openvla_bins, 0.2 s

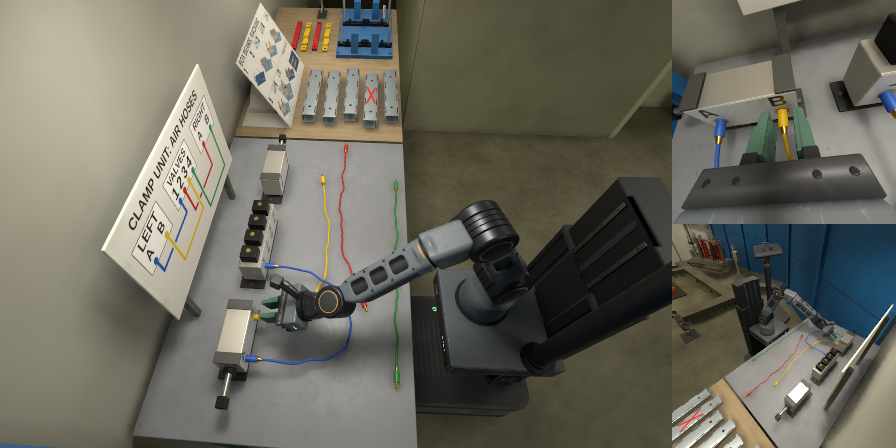R -163 211 864, -87 21 44, 9 -82 57, 24. Base. Camera 924, -2 -57 -82

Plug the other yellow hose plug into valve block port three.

142 100 133 127 134 143 92 128 128 128
